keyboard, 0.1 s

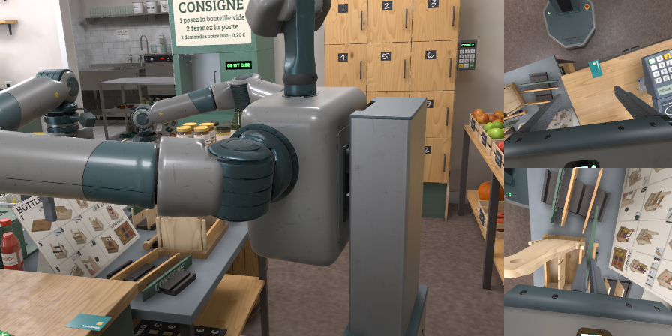R -353 523 1560, 0 100 0, -96 0 29, 8. L -408 364 1040, 0 100 0, -42 0 -91, 128. Base. Camera 724, -1 28 96, 100 5 0

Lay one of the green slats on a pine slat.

R> d11 f6 w18 q1 x8
